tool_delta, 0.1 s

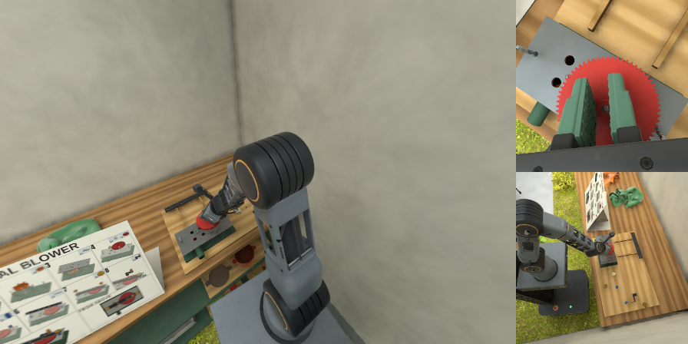R -210 592 393, -64 75 15, 24 1 97, 15. Base. Camera 737, 0 67 74, 100 0 0

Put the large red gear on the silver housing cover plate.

R498501503501500501485 B500500500
